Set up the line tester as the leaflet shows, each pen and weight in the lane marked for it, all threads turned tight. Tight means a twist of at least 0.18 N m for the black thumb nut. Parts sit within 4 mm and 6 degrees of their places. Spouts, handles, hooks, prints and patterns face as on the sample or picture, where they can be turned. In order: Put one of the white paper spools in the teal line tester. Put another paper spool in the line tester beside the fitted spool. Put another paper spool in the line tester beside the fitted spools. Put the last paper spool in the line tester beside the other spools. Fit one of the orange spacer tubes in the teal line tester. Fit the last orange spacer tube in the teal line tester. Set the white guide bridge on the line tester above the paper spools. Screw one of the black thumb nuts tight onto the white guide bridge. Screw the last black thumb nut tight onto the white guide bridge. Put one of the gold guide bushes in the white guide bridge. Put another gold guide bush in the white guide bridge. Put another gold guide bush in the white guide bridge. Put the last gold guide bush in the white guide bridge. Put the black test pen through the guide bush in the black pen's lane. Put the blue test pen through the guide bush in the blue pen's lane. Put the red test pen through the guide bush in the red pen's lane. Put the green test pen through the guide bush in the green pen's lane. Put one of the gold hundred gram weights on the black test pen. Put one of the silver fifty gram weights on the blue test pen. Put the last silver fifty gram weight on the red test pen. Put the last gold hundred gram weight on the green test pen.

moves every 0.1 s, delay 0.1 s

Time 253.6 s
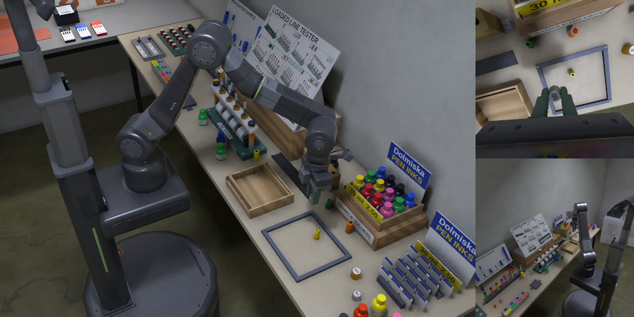C540 R550740491501600500523500403021e479636525

R473476553500525501500
R473479554500526500500
R472481555501526500500
R471481555501525500500
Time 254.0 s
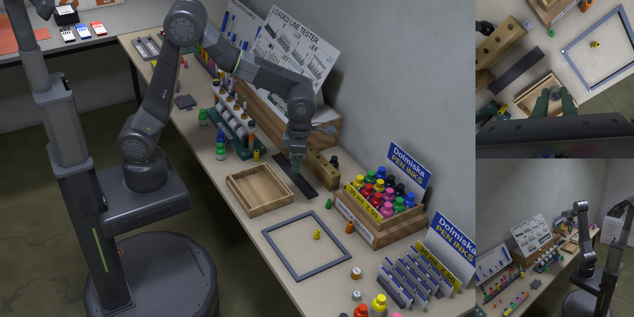C540 R539731514501600500486500401021e464626536

R472482555500525500500
R472482555500526500500
R472482556501526500500
R472482556501525500500
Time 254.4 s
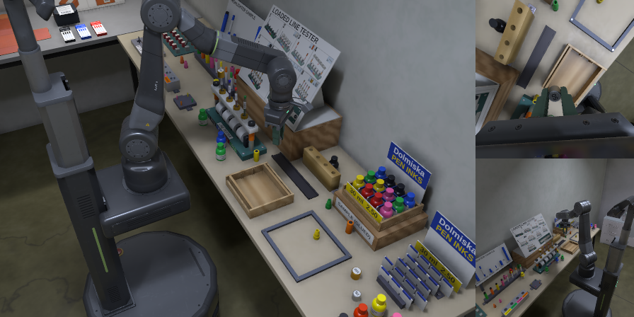C540 R527723537501600499450500413021e447620544

R472483555501525501500
R473483555501526501500
R473482555501526500500
R473482556501526500500
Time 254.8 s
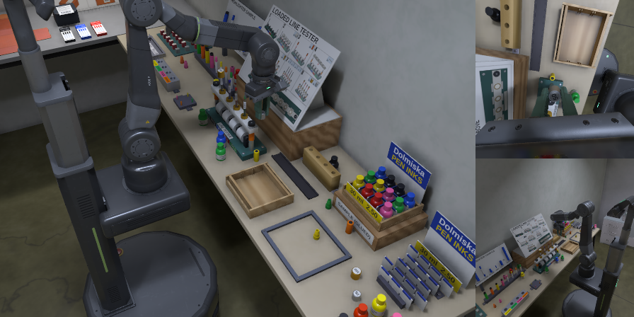C540 R515716561500600499422500438021e434617546

R472482556501525500500
R473483556501524501500
R473482556501522500500
R473483556500518500500
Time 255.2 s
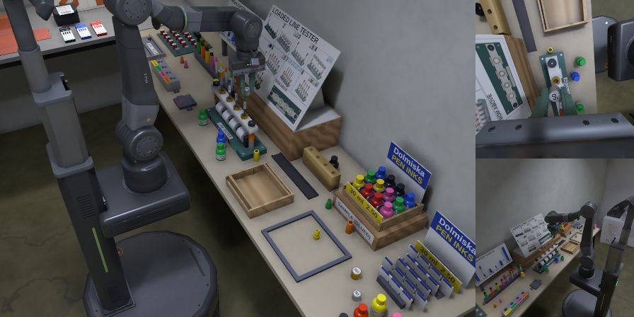C540 R503708584500600500405500470021e426617546

R473484554500514501500
R475487552501509501500
R480492544501505500500
R486500531
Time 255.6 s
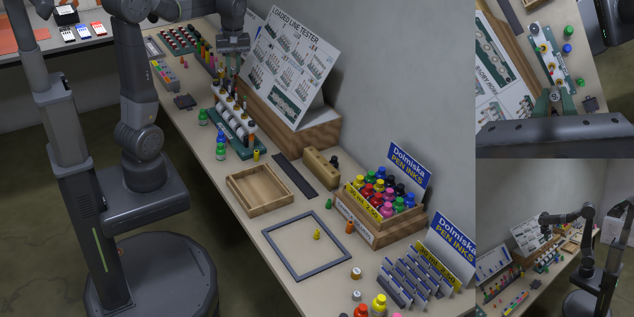C540 R492702607500600499401500487021e425617548

R492504517
hold
R500500501
hold
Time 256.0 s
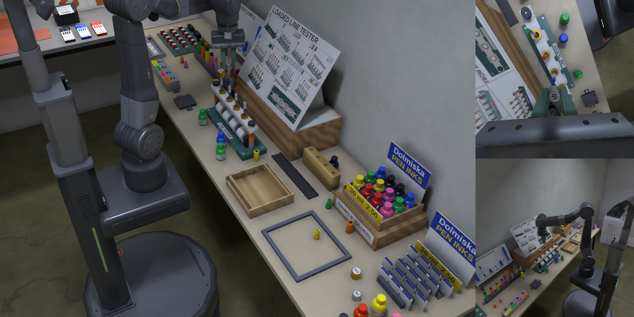C540 R489703613500600500401500488021e426617551

hold
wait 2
R501500498
hold
hold
